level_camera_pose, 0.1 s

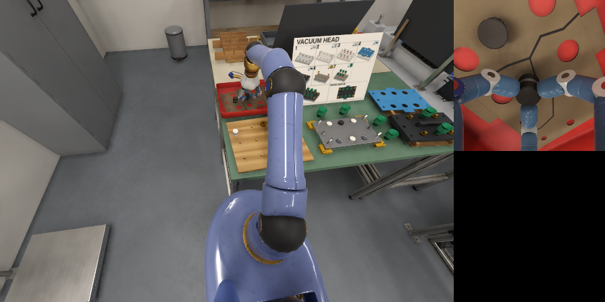R 106 601 722, 0 98 18, 73 -12 68, 20, tips 0 -19 132, 15 8 132, -15 8 132. Base. Head -9 57. Camera 634, 0 84 54, 100 0 0
R526650431500598518573488568020t500500500i500500500m500500500 B500500500 E500500

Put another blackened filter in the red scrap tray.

R527652431500598519573487568005t500503499i496498498m504497498 E500499
